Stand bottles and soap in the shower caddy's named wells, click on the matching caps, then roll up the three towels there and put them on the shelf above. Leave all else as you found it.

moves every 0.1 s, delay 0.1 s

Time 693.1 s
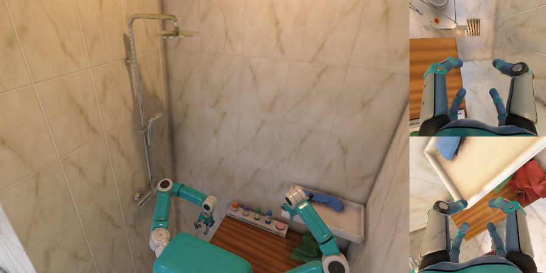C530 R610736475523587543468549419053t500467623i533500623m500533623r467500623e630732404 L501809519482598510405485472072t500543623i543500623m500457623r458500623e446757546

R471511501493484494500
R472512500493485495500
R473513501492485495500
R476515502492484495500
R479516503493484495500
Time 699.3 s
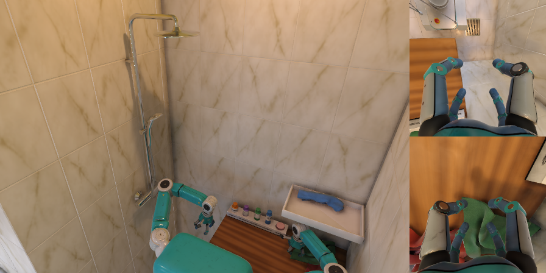C530 R636826489507599512588488546052t500467623i533500623m500533623r467500623e643768412 L501809519482598510405485472072t500543623i543500623m500457623r458500623e446757546

R505504496497500502500t500504500i497500500m500497500r503500500
R505505495496500502500t500502500i497500500m500497500r502500500
R506506494496500502500t500505499i493500498m500493498r506500499
R506507494497500502500t500501500i499500500m500499500r501500500
R506507495497500502500t500504499i495500499m500495499r506500499
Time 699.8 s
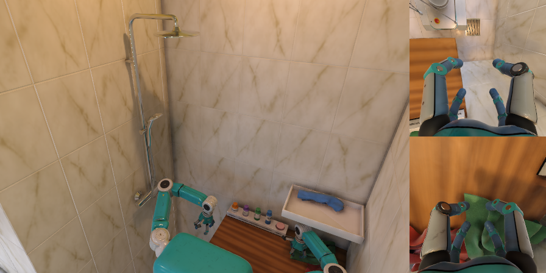C530 R639830486503600506588494546039t500473622i526500622m500526622r473500622e643770412 L501809519482598510405485472072t500543623i543500623m500457623r458500623e446757546

R506507496496500502500t500498501i503500501m500503501r498500501
R504508499496500502500
R503509502497500501500i503500501m500503501
R502507502
R501504502
